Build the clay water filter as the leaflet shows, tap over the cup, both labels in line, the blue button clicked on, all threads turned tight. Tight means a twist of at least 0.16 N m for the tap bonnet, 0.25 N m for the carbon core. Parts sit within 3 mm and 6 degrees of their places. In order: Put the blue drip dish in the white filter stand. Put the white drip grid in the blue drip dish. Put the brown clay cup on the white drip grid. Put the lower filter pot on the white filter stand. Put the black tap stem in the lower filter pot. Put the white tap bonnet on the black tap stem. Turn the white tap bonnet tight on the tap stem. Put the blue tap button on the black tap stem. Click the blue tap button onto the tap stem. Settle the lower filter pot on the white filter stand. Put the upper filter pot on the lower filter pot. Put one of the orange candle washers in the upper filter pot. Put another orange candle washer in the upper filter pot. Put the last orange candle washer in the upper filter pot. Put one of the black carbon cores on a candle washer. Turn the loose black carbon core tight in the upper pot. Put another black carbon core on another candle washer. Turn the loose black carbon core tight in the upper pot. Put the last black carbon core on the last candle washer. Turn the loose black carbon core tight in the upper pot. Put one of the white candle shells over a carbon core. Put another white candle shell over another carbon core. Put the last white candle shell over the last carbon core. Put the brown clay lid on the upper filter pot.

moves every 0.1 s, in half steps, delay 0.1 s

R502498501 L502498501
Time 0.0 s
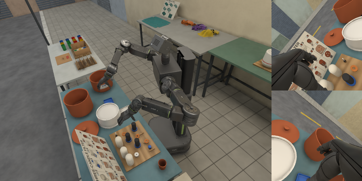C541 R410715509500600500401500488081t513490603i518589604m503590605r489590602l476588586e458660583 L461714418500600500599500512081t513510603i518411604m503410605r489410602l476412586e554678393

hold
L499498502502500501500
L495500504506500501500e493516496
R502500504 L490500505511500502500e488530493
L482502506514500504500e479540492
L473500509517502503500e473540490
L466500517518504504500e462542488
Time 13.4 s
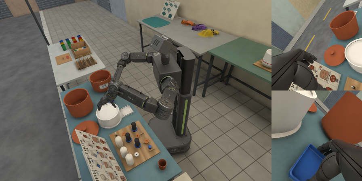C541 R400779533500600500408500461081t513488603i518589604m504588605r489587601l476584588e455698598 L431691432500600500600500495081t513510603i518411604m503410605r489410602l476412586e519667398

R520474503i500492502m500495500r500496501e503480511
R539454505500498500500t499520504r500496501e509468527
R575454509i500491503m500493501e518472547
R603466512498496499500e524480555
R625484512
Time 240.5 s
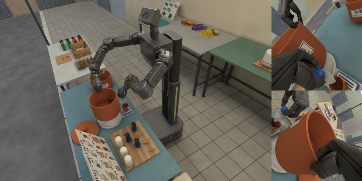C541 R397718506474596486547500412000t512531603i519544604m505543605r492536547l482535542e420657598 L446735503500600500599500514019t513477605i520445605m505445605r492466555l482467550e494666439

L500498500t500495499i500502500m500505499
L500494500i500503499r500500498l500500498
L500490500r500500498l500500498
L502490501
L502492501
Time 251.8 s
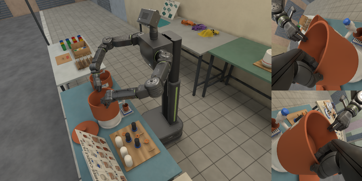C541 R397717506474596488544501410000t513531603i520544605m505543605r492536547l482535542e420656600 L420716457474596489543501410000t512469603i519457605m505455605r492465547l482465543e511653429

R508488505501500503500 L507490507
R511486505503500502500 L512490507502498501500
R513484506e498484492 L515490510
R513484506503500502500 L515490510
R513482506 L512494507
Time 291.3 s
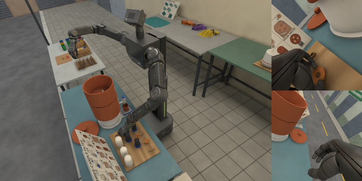C541 R347668571500600500481500402022t513522605i520557605m505556605r492534556l482533550e399640646 L444781438500600500594500535019t513485592i515444592m505463554r492466549l482466544e518683444

L501476498
L502482501r499499499
hold
L502496501
hold
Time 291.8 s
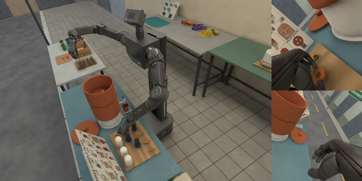C541 R347668571500600500481500402022t513522605i520557605m505556605r492534556l482533550e399640646 L444778438500600500594500535019t513485592i515444592m505462554r491465548l482465544e519681443

hold
L502458501
L502414501
L501376498
L502362501e532406480
L502358501e537408486
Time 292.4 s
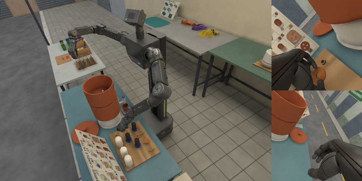C541 R347668571500600500481500402022t513522605i520557605m505556605r492534556l482533550e399640646 L444761438500600500594501535019t513485592i515444592m505462554r491465548l482465544e524669440

L502356501
L502356501
L502356501
L502356501
L502356501
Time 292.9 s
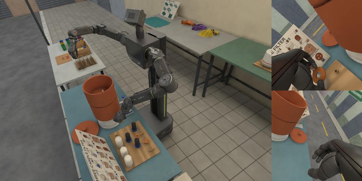C541 R347668571500600500481500402022t513522605i520557605m505556605r492534556l482533550e399640646 L444734437500600500594501535019t513485592i515444592m505462554r491465548l482465544e532657439

L502354501
L502354501e530464509
L502354501e521462508
L502356501
L501356503
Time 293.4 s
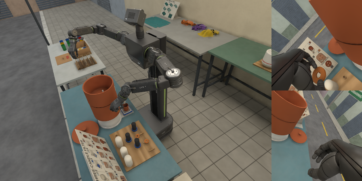C541 R347668571500600500481500402022t513522605i520557605m505556605r492534556l482533550e399639646 L444704437500600500594500535019t513485592i515444592m505462554r491465548l482465544e540649441

L497356505
L483362515501498498500
L465374530t499498498
L438400551500496500500e425436496
L416432570500494500500e404430499
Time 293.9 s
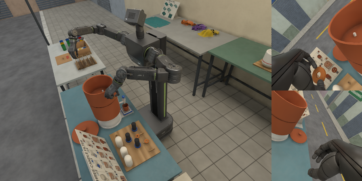C541 R347667571500600500481500402022t513522605i520557605m505556605r492534556l482533550e399640646 L440676440500600501593500536019t513485591i515444592m505462554r491465548l482465544e538641441

L401466582500492500500
L394494590500490500500
L393510589500490500500
L392518590499492502500e368464526
L396528588501492503500e368474533
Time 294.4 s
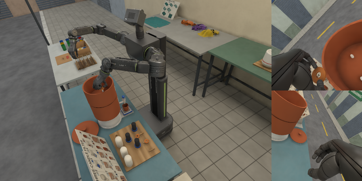C541 R347668571500600500481500402022t513522605i520557605m505556605r492534556l482533550e399640646 L419671457501600501591499541019t513485591i515444592m505462554r491465548l482465544e515629442

L399542586501492503500e371486540
L412566573501492503500e383508536
L430590560e401526530
L455602538
L477602521499498502500
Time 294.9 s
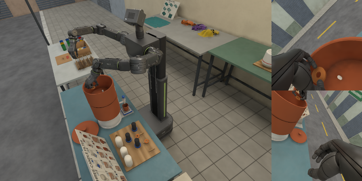C541 R347668571500600500481500402022t513522605i520557605m505556605r492534556l482533550e399640646 L399683473501600500589499546019t513485591i515444592m505462554r491465548l482465544e490626449

L493582507
L501562503
L504536500
hold
L503504499
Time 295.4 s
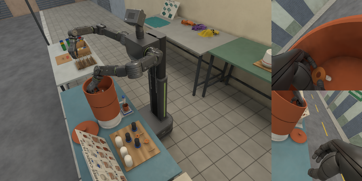C541 R347668571500600500481500402022t513522605i520557605m505556605r492534556l482533550e399640646 L397697475500600500588500547019t513485591i515444592m505462554r491465548l482465544e483634450

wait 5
L506500499
hold
hold
L504498498
hold
hold
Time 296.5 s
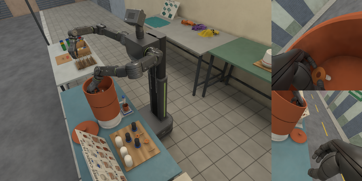C541 R347668571500600500481500402022t513522605i520557605m505556605r492534556l482533550e399640646 L397698475500600500588500547019t513485591i515444592m505462554r491465548l482465544e483634450

hold
L502508501
L500516500502500501500
L500522500
L498522499
L500520500e491506504
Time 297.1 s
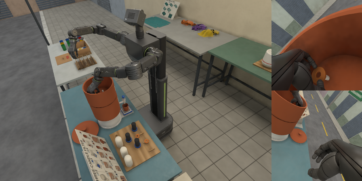C541 R347668571500600500481500402022t513522605i520557605m505556605r492534556l482533550e399640646 L397700475500600501588500547019t513485591i515444592m505462554r491465548l482465544e482636450

L502518501
L503516499
L503512499
L503508499
hold
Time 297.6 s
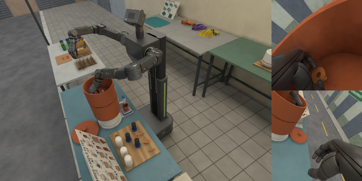C541 R347668571500600500481500402022t513522605i520557605m505556605r492534556l482533550e399640646 L396704475500600501588500547019t513485591i515444592m505462554r491465548l482465544e481637450

hold
hold
L504502500
L506504499
L504508498498500499500
L503512499
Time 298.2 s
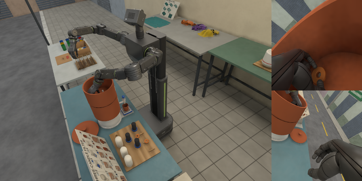C541 R347668571500600500481500402022t513522605i520557605m505556605r492534556l482533550e399640646 L397705475500600501588500547019t513485591i515444592m505462554r491465548l482465544e481638450

L503514499
L503514499
L503514499
L504514500
hold
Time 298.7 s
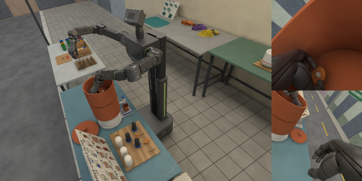C541 R347668571500600500481500402022t513522605i520557605m505556605r492534556l482533550e399640646 L396708475501600500588500547019t513485591i515444592m505462554r491465548l482465544e480639450

hold
hold
hold
Lt500499500i500503499
L503500499499498502500t500501500i500501500
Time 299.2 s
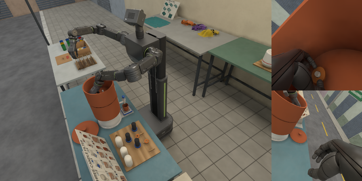C541 R347668571500600500481500402022t513522605i520557605m505556605r492534556l482533550e399640646 L397709475501600500588500547019t513485591i515444592m505462554r491465548l482465544e480640450

Li500499500
L503500499500500500500t500502500i500498500
Lt500503500i500497500
L503492499t500506501i499489499m500501503r500500502l500501502
L503460499m500500505l500501503
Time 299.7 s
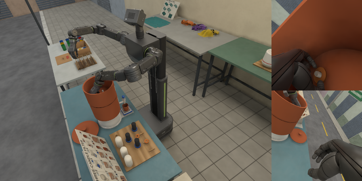C541 R347668571500600500481500402022t513522605i520557605m505556605r492534556l482533550e399640646 L397709475501600500588500547023t513488591i515441592m505462554r491465548l482465544e480640450

L503422499t500502500m500500505r500501505l501502504e512458503
L506388499t500498499i499496500m500500505r500500503l501501503e521442504
L507374497m500501504r500500503l500500502e526438504
L515370491i499497500r500500502l500500501e538442500
L531376481l500500501e548448495
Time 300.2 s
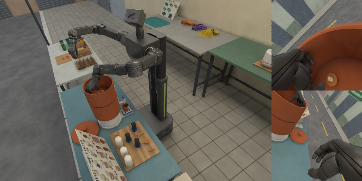C541 R347668571500600500481500402022t513522605i520557605m505556605r492534556l482533550e399640646 L397691475500600500588500547028t513489591i513433591m505463562r491465553l482467548e483632450

L555390468l500500501e568458486
L578408459i500501500r500500501e588470477
L597432447l501500501e603488470
L606454439l501500501e613504467
L611474435r500501501e619518468
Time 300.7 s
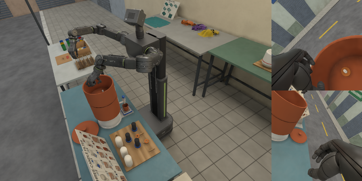C541 R347668571500600500481500402022t513522605i520557605m505556605r492534556l482533550e399640646 L410671467500600500588500547028t513489590i513432591m505464562r491466555l482467550e498624447

L614484434e623528473
L617490434e623538480
L617492434e623546487
L617492434e621552495
L616494435e616556504
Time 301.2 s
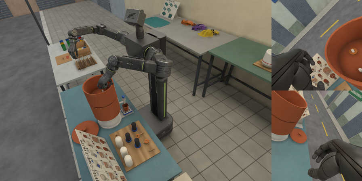C541 R347668571500600500481500402022t513522605i520557605m505556605r492534556l482533550e399640646 L433668453500600500588500547028t513489590i513432591m505464562r491466556l482467550e524630442

L605494441
L591496448
L561496467
L532498482
hold
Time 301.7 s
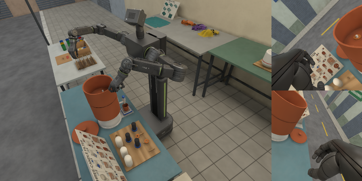C541 R347667571500600500481500402022t513522605i520557605m505556605r492534556l482533550e399640646 L452667443500600500588500547028t513489590i513432591m505464562r491466556l482467550e545641443

L503500499500500500500
hold
hold
Lt501501501i500499502
Lt501504507i499495508
Lt502510512i499487512
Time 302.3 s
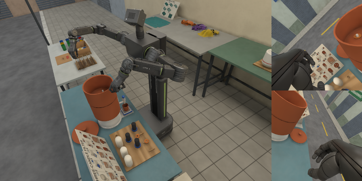C541 R347668571500600500481500402022t513522605i520557605m505556605r492534556l482533550e399640646 L453667442500600500588500547029t513489591i513432593m505464562r491466556l482467550e546642444

Lt500517511i500484510
Lt501517506i501487505
Lt500512502i501492501
Lt499506500
hold
